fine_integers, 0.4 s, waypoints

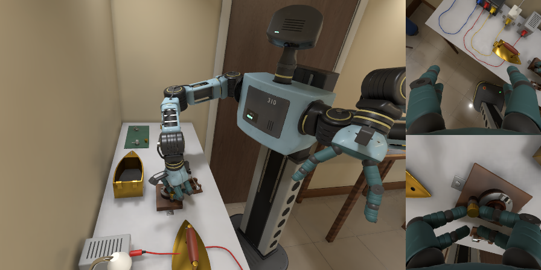R 449 -10 39, -13 -2 -99, 13 -99 0, 15, tips 19 -16 109, 19 15 110, -19 13 109, -19 -13 109. L 316 376 317, 42 8 -90, 27 -96 4, 112, tips 19 66 131, 19 -66 131, -19 -66 131, -19 66 131. Base. Camera 720 496 583, -51 -73 -46, -84 53 10
44881,-1014,3937,31183,2065,-2029,1476,1857,-1586,10938,1857,1510,10960,-1857,1309,10915,-1857,-1346,10904,31573,37629,31746,-30101,-4192,-6910,11170,1857,6611,13104,1857,-6614,13101,-1857,-6614,13101,-1857,6615,13101,0,0,0

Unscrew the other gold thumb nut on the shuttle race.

44895,-887,3873,31319,1187,-1974,0,1857,368,9110,1857,-997,8149,-1857,-945,8542,-1857,909,8532,31589,37620,31743,-30091,-4189,-6907,11170,1857,6612,13103,1857,-6616,13100,-1857,-6616,13100,-1857,6616,13100,2,-2,-1
